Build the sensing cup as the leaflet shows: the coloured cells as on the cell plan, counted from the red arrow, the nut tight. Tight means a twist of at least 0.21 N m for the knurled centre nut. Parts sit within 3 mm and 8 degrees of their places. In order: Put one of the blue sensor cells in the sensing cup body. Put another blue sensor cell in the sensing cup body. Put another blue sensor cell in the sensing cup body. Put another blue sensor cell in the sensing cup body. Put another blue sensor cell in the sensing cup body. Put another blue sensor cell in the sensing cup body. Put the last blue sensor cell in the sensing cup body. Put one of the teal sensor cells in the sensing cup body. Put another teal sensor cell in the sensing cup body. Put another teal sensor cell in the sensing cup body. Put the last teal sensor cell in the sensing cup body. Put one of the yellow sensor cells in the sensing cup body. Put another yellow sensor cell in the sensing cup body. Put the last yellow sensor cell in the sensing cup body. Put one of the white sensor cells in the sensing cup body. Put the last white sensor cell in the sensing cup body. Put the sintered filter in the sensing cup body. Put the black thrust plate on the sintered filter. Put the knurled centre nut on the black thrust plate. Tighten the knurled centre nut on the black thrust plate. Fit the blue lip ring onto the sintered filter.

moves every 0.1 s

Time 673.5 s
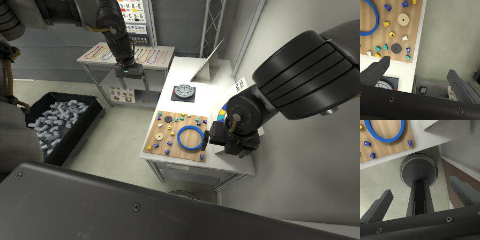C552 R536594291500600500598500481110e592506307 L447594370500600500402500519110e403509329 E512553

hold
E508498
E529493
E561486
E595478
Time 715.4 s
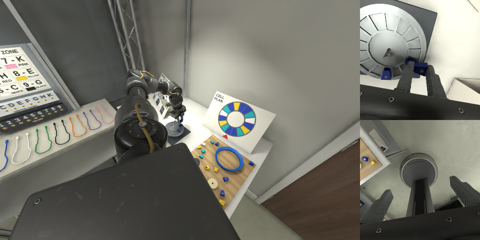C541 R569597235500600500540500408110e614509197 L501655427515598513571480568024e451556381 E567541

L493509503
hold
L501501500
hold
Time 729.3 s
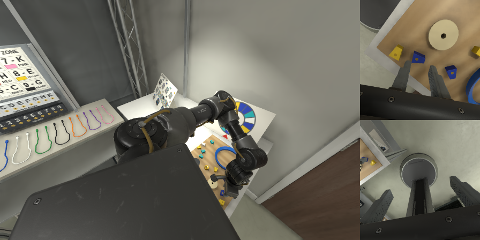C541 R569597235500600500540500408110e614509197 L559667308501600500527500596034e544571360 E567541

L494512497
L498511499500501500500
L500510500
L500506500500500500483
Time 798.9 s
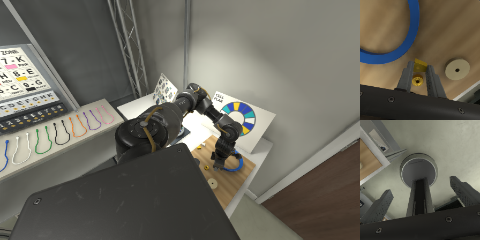C541 R569597235500600500540500408110e614509197 L553665339500600500465500406024e515569378 E567541

L462476539501473503500
L455485546501468503500
L451491551501466504500
L451492551502466504500
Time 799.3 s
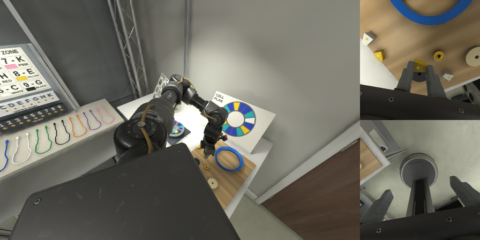C541 R569597235500600500540500408110e614509197 L537658356496600500504501400024e494562385 E567541

L451492551502466504500
L451492550503465504500
L450492551504465504500
L451492550504466504500
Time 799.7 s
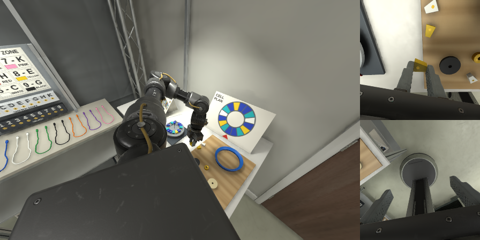C541 R569597235500600500540500408110e614509197 L517655375490600500549505413024e472558386 E567541

L451492550504466504500
L451492550505466504500
L452492550506466504500
L451491551506466504500
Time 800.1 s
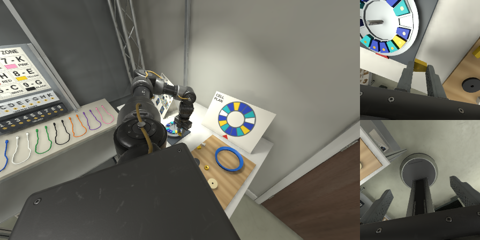C541 R569597235500600500540500408110e614509197 L498652394485599500582512444024e457556383 E567541

L451491550506466504500
L452493549506467504500
L458502544506470504500
L466511536506476503500
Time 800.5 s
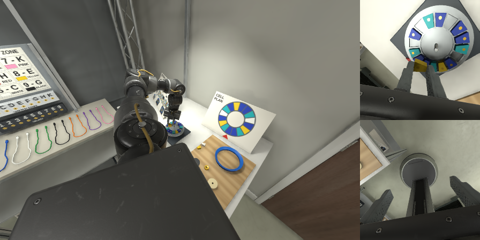C541 R569597235500600500540500408110e614509197 L480649413481598499597519485024e451555381 E567541

L479518523504485502500
L491518510
L500512502
hold
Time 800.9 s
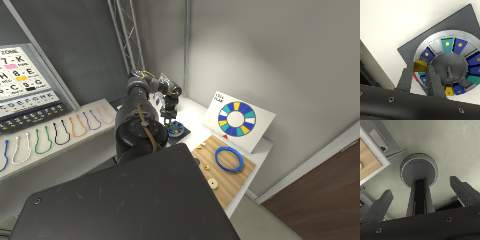C541 R569597235500600500540500408110e614509197 L474655419479598500598521499024e453556382 E567541

hold
L500500499
hold
hold
hold
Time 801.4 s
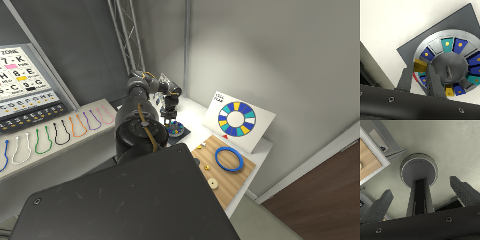C541 R569597235500600500540500408110e614509197 L474656419479598500598521499024e453557382 E567541

L501500499
hold
hold
hold
L500506500
